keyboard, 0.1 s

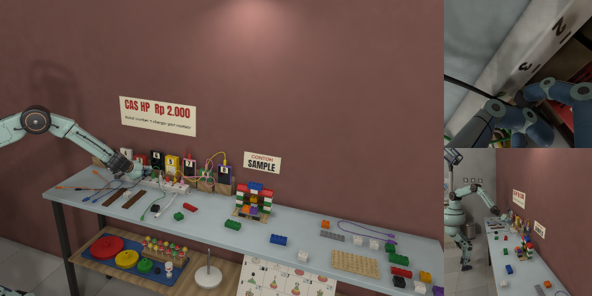R -369 790 1447, 32 65 69, 10 -75 66, 25, tips 0 28 99, 15 7 131, -14 9 130. Base. Camera 829, 1 39 92, 100 -4 0

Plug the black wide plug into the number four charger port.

> x15
